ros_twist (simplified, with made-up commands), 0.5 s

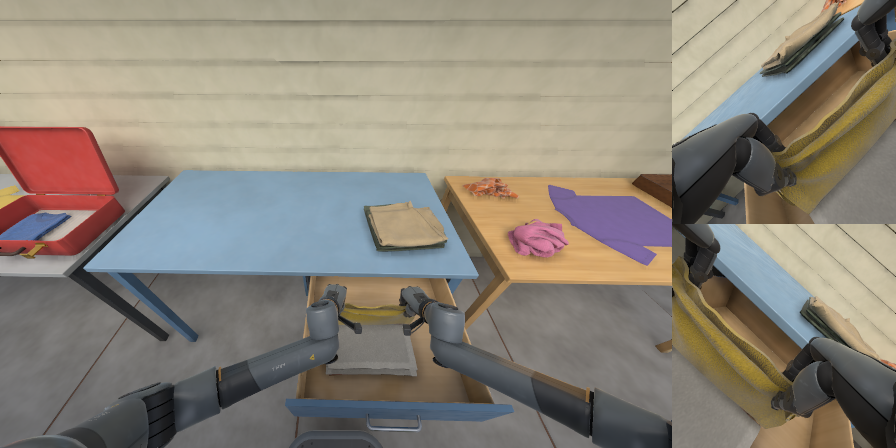R 489 -229 790, 11 2 -99, 98 15 11, 4, tips 16 30 125, 24 50 125, 6 52 126, -13 48 121. L 497 -12 790, 12 -4 -99, -97 20 -12, 6, tips 15 -30 125, 24 -52 125, 6 -53 125, -13 -46 120. Base. Head 0 43. Camera 134 0 1506, 73 0 -68, 0 -100 0

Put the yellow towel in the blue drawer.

right_twist: {linear: {x: -0.065, y: 0.002, z: -0.051}, angular: {x: -0.03, y: 0.14, z: 0.00}}
right_gripper: {position: 0.000}
right_thumb: {thumb_x: 0.000, thumb_y: 0.000, thumb_z: 0.000}
right_index: {index_x: 0.000, index_y: 0.000, index_z: 0.000}
right_middle: {middle_x: 0.000, middle_y: 0.000, middle_z: 0.000}
right_ring: {ring_x: 0.000, ring_y: 0.000, ring_z: 0.000}
left_twist: {linear: {x: -0.064, y: 0.002, z: -0.052}, angular: {x: 0.03, y: 0.14, z: 0.00}}
left_gripper: {position: 0.000}
left_thumb: {thumb_x: 0.000, thumb_y: 0.000, thumb_z: 0.000}
left_index: {index_x: 0.000, index_y: 0.000, index_z: 0.000}
left_middle: {middle_x: 0.000, middle_y: 0.000, middle_z: 0.000}
left_ring: {ring_x: 0.000, ring_y: 0.000, ring_z: 0.000}
cmd_vel: {linear: {x: 0.000, y: 0.000}, angular: {z: 0.000}}
head: {pan: 0.00, tilt: 0.00}
